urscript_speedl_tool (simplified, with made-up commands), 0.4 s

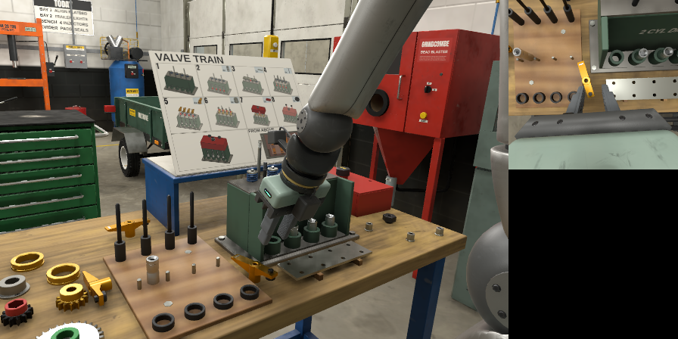R 45 275 604, -25 91 34, 80 0 60, 32. Base. Camera 366, 1 26 97, 100 -4 0

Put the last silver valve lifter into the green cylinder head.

speedl(in_tool([0.022, -0.162, 0.004, -0.09, -0.01, 0.16]), a=5)
rq_move(180)
set_base([0.000, 0.000, 0.000])
